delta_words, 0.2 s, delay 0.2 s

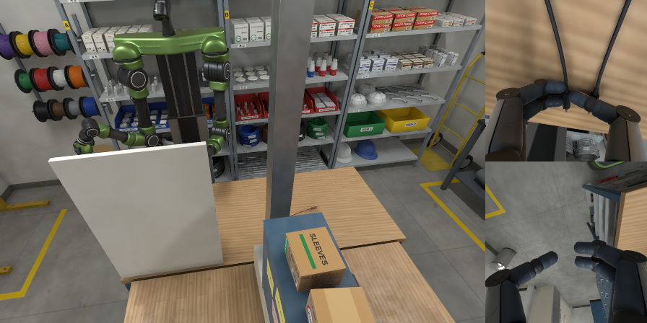R -857 892 1095, -1 97 -22, 100 0 -3, 22, tips 0 -20 129, 12 19 130, -12 19 131. L -345 1114 1068, -2 99 12, -96 2 -27, 5, tips 0 12 127, 12 -10 129, -12 -10 130. Base. Camera 1113, -2 63 78, 100 3 0

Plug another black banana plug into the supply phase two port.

R right 1 open 1t500500501i500500500m500501500 L right 6 up 45 near 7 tipnear 5 cw 6 tipright 2 close 5t500491495i500507497m500509495 B500500500
